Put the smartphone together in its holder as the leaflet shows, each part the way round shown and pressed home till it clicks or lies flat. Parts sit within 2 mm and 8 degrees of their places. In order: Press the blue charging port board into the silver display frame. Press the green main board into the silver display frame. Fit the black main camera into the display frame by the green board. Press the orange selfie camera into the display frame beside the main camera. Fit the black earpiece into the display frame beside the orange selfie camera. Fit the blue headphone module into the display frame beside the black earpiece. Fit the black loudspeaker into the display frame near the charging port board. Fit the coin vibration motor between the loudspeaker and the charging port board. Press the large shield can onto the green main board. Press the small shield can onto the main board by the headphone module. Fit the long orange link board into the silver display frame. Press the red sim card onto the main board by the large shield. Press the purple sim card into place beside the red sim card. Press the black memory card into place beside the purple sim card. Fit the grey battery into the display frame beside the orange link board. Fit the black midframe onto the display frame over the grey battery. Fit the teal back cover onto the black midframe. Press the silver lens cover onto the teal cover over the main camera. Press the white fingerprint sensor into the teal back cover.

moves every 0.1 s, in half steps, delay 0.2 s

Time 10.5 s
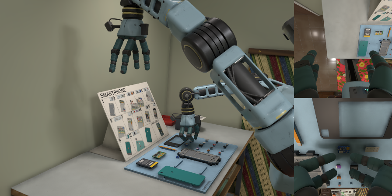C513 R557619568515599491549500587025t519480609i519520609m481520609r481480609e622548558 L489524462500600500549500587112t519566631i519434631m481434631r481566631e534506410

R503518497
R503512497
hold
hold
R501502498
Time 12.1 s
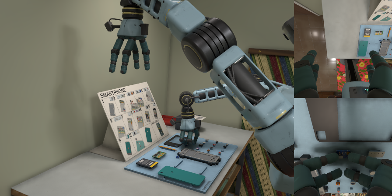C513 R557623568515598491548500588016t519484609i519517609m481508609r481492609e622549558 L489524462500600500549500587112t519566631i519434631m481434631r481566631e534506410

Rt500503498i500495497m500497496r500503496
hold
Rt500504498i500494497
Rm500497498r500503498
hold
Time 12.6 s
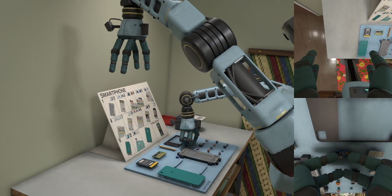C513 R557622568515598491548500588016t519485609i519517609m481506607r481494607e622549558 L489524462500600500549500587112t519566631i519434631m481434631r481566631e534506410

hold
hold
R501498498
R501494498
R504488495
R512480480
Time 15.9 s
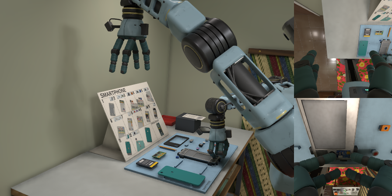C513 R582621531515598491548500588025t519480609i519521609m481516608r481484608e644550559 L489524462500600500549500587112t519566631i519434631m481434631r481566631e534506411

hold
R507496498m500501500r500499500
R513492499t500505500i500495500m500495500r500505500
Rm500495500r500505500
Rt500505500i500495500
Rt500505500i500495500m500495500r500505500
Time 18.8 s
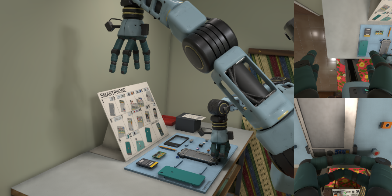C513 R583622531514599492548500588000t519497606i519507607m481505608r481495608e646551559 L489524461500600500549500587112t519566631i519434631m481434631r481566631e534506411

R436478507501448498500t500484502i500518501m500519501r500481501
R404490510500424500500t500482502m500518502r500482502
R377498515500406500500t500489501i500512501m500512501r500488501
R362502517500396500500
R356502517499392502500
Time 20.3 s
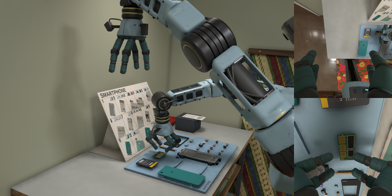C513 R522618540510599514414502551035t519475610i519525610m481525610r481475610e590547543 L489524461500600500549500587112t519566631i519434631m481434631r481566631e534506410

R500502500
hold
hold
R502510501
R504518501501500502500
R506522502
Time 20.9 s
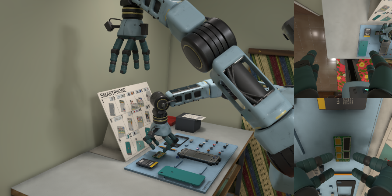C513 R521618540509599515413501549035t519475610i519525610m481525610r481475610e590548543 L489524461500600500549500587112t519566631i519434631m481434631r481566631e534506410

R506522502
R504518501
R502514501
hold
hold
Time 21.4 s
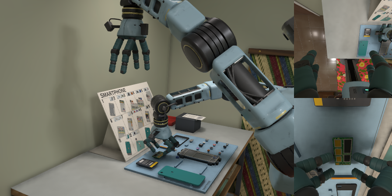C513 R522622541508599515413500549035t519475610i519525610m481525610r481475610e591549543 L489524461500600500549500587112t519566631i519434631m481434631r481566631e534506410

hold
Rt500510499i500490499m500490499r500510499
Rt500502499i500497499m500498499r500502499
Rt500501499i500497499m500497499r500503499
Rt500505500i500495500m500495500r500505500
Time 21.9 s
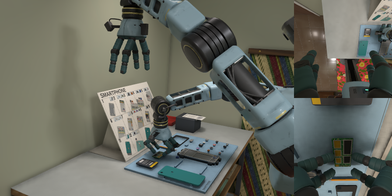C513 R522623541508599515413500549024t519480609i519521609m481521609r481480609e591549543 L489524461500600500549500587112t519566631i519434631m481434631r481566631e534506410

Rt500503499i500497499m500497499r500503499
Rt500504500i500496500m500496500r500504500
Rt500501498i500497498m500499499r500501499
Rt500503498i500494497m500497498r500503498
Rt500505497i500492495m500495497r500505497
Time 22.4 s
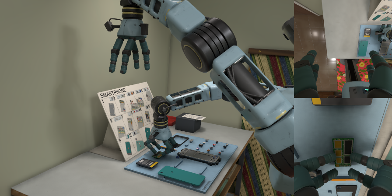C513 R522623541508599515413499549024t519480610i519520610m481517609r481483609e591549543 L489524461500600500549500587112t519566631i519434631m481434631r481566631e534506410

Rt500505497
Rt500506497i500491495
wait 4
R502502501
hold
hold
R502500499
R502498499
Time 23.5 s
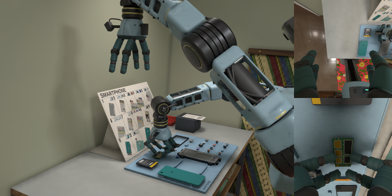C513 R522623541508599515413499549024t519480609i519520610m481512606r481488606e591549543 L489524461500600500549500587112t519566631i519434631m481434631r481566631e534506410

R502494499
R504490499
R516480501
R534474504
R566476510
R596484515
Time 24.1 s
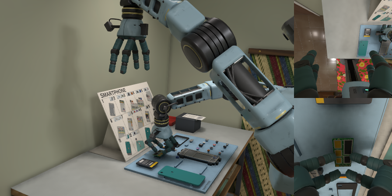C513 R524620541508599515413499549024t519480609i519520610m481512606r481488606e593548545 L489524461500600500549500587112t519566631i519434631m481434631r481566631e534506410

R615492518
R624498519
R614502516e597490538
R598504513
R573510508
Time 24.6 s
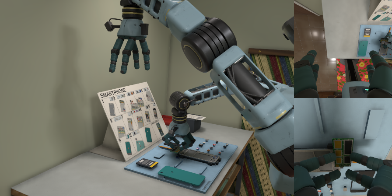C513 R545618545507599515413498549024t519480609i519520610m481512606r481488606e613545556 L489524462500600500549500587112t519566631i519434631m481434631r481566631e534506410

R548514506
R527512501
hold
hold
hold
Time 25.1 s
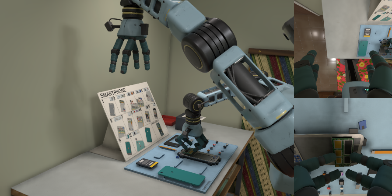C513 R555619546508599515413499549024t519480609i519520610m481512606r481488606e622545558 L489524462500600500549500587112t519566631i519434631m481434631r481566631e534506410

hold
R502504499
R502508499
R502512499
hold
R501508498
R501506498t500504499i500493496
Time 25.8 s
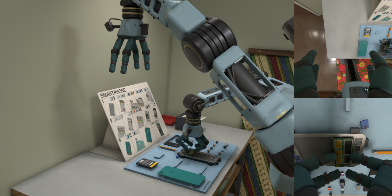C513 R555620546508599515413500549024t519480609i519520610m481512606r481488606e622546558 L489524462500600500549500587112t519566631i519434631m481434631r481566631e534506410

Rt500501500i500497499
Rt500499500i500501500m500501500r500499500
Rt500497499i500504500m500503500r500497500
Rt500495500i500506500m500506500r500494500
Rt500496500i500504500m500510502r500490502
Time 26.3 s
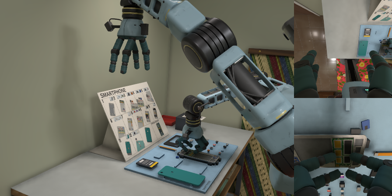C513 R555621546508599515413500549024t519480610i519520610m481513606r481487606e621546558 L489524462500600500549500587112t519566631i519434631m481434631r481566631e534506410

Rm500509503r500491503
hold
hold
Rm500502501r500498501
hold
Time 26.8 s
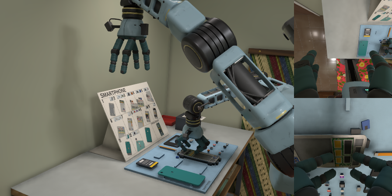C513 R555621546508599515413500549033t519475609i519525610m481523609r481477609e621546558 L489524462500600500549500587112t519566631i519434631m481434631r481566631e534506410

hold
R503498503
R507496506501500498500t500505500i500497499m500495500r500505500
R507496506
Rt500505499i500496499m500495500r500505500
Rt500504500i500495500m500496500r500504500
Rt500502499i500498499m500498499r500502499
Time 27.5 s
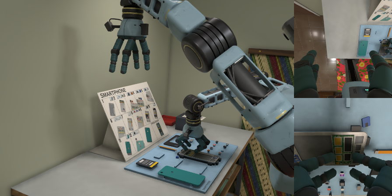C513 R556621547509598515413500549026t519480609i519522609m481520609r481480609e622546558 L489524462500600500549500587112t519566631i519434631m481434631r481566631e534506410

R501500498t500503498i500495497m500495497r500505497
Rt500501500i500498500m500499500r500501500
R501504498t500500501
R501508498
R501512498m500501501r500499501
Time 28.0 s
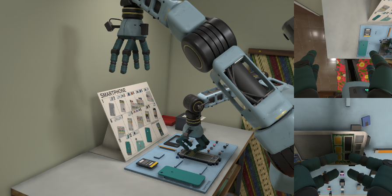C513 R556621547509598515413500549019t519483609i519518608m481517608r481484608e622546558 L489524462500600500549500587112t519566631i519434631m481434631r481566631e534506410

R501514498
R501518498
R501520498
R501520498
Ri500500502
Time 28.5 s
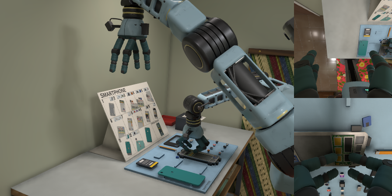C513 R556622547508599515413500549019t519483608i519518608m481517609r481483609e622546558 L490524461500600500549500587112t519566631i519434631m481434631r481566631e534506411

Rt500499502
Rt500499503i500500503
hold
Ri500500504
R502506501t500496504i500502504m500502500r500498500
R502490501i500503504
R510478503t500499501i500500501m500498499r500502499
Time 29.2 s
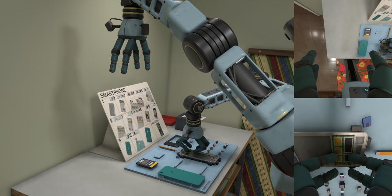C513 R556622547508599514413500549018t518483608i519517608m481518609r481482609e622546558 L489524461500600500549500587112t519566631i519434631m481434631r481566631e534506411

R524474511t500503498i500496498m500493497r500507497
R549476524t500507495i500491494m500490495r500510495
R580488540t500507495i500490493m500490494r500510494
R605496555500500500500t500499501i500500501m500501502r500499502
R621500566t500501501i500499501m500499501r500500501
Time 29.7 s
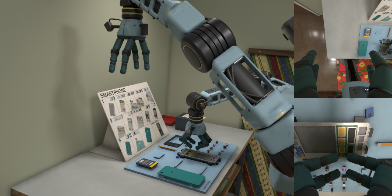C513 R562618551508599515413500549008t518487606i519511605m481510605r481490605e630546559 L489524461500600500549500587112t519566631i519434631m481434631r481566631e534506410

R628502570t500499502i500502503m500502503r500498503
R630502570t500502500i500497500m500497500r500503500
R619502563t500500502i500502503m500503503r500497503
R605500555
R582500542i500503502m500504502
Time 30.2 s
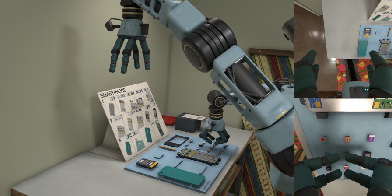C513 R587618565507599514413499549007t518487608i519510607m481510607r481490607e659554556 L489524462500600500549500587112t519566631i519434631m481434631r481566631e534506411

R558500529
R536500519r500499500
hold
hold
R502502499
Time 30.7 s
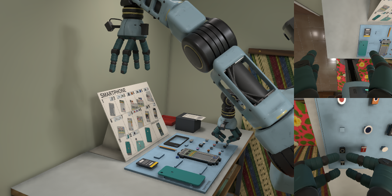C513 R599617571508599514413500549011t518486609i519513609m481514609r481486609e670558550 L489524462500600500549500587112t519566631i519434631m481434631r481566631e534506411

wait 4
R499500498
hold
hold
hold
R501510496500498500500
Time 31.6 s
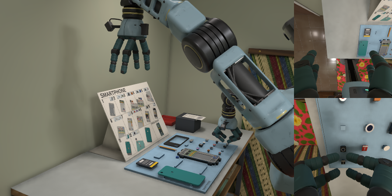C513 R599617571508599515413500549011t518486609i519513609m481514609r481486609e670557550 L489524462500600500549500587112t519566631i519434631m481434631r481566631e534506411

R501518496500496500500
R501522498
R499522498
R499518498502498501500
R501512498
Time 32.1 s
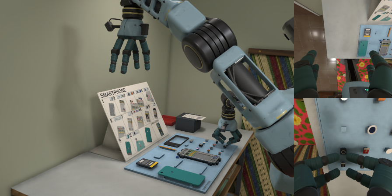C513 R599620571508599515412500548011t518486609i519513609m481514609r481486609e670557551 L489524462500600500549500587112t519566631i519434631m481434631r481566631e534506411

hold
R501504498
hold
Rt500505500i500495500m500495500r500505500
hold
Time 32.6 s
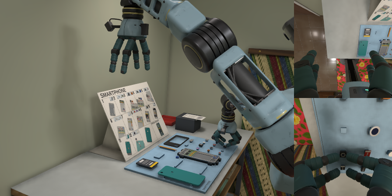C513 R599622571508598515412500547011t518486609i519513609m481514609r481486609e669557551 L489524462500600500549500587112t519566631i519434631m481434631r481566631e534506411

Rt500505500i500495500m500495500r500505500
Rt500505500i500495500m500495500r500505500
Rt500500499i500500499m500495500r500505500
Rt500502498i500497498m500499499r500501499
Rt500503496i500494495m500498497r500502497
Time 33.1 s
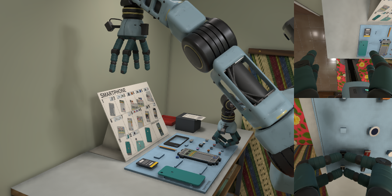C513 R599622571508599515412500547003t518491611i519510611m481507610r481493609e670557551 L489524461500600500549500587112t519566631i519434631m481434631r481566631e534506411

Rt500504497i500493495m500496496r500504496
Rm500496496
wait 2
R501498498
R501496498
R501490498
R499486496
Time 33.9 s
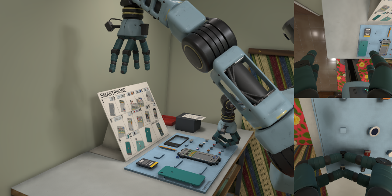C513 R599622571508598515412500547003t518491609i519510610m481506608r481494608e669557551 L489524462500600500549500587112t519566631i519434631m481434631r481566631e534506411

R485478487
R463474477
R423478457
R388488441500502500500e385456544
R361496427e352444545 Le500502506
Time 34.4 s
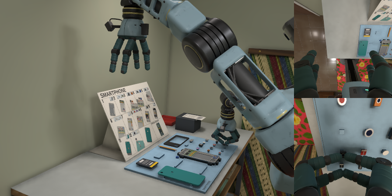C513 R596618569508598515412500547003t518491609i519510610m481506608r481494608e665556553 L489524462500600500549500587112t519566631i519434631m481434631r481566631e534506411

R348500419e329444532
R347500417499502502500e326446513
R351500418e331460495 Le502504509
R366500424
R386502434
